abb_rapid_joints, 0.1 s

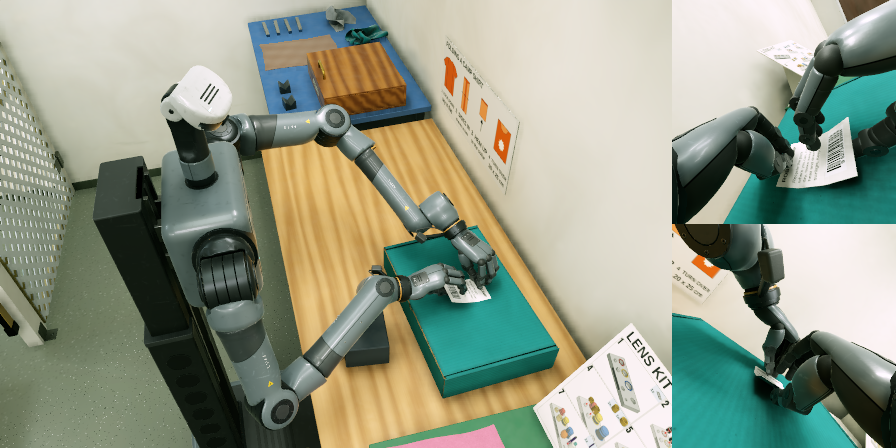R joints 0 24 -25 117 147 42 -126, 586 -103 117, 69 0 -73, 73 -1 69, 22, tips 17 27 123, 25 66 124, 6 66 124, -14 66 121. L joints 80 30 -107 72 57 6 41, 666 -100 104, 14 -35 -93, -49 79 -37, 0, tips 16 -43 123, 24 -51 125, 6 -50 124, -13 -51 121. Torso joints 697. Base. Camera 162 -934 1214, 12 72 -69, 97 -22 -6
T_ROB_R: MoveAbsJ [0.3,24.3,-25.0,117.1,147.4,41.8,-125.8], vmax, fine, tool0;
T_ROB_R: g_MoveTo 22.2;
T_ROB_R: Set_thumb [16.8,27.3,123.5];
T_ROB_R: Set_index [25.2,65.8,124.2];
T_ROB_R: Set_middle [5.6,66.1,124.4];
T_ROB_R: Set_ring [-14.3,66.1,120.9];
T_ROB_L: MoveAbsJ [80.2,29.5,-107.3,71.9,56.9,6.2,41.1], vmax, fine, tool0;
T_ROB_L: g_MoveTo 0.0;
T_ROB_L: Set_thumb [16.2,-42.9,122.6];
T_ROB_L: Set_index [23.9,-51.5,124.7];
T_ROB_L: Set_middle [5.6,-50.5,123.8];
T_ROB_L: Set_ring [-13.0,-51.5,121.0];
Set_torso [697.1];
Set_base [0.0,0.0,0.0];

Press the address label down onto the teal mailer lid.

T_ROB_R: g_MoveTo 22.8;
T_ROB_R: Set_thumb [16.7,27.1,123.5];
T_ROB_R: Set_index [25.3,65.9,124.2];
T_ROB_R: Set_middle [5.6,66.2,124.3];
T_ROB_R: Set_ring [-14.4,66.3,120.8];
T_ROB_L: MoveAbsJ [79.9,29.0,-107.4,71.2,56.9,6.4,41.1], vmax, fine, tool0;
T_ROB_L: Set_thumb [17.7,-47.2,121.2];
T_ROB_L: Set_index [23.4,-47.0,122.7];
T_ROB_L: Set_middle [5.6,-49.0,123.9];
T_ROB_L: Set_ring [-13.4,-52.2,121.0];
Set_base [-0.1,0.0,0.0];
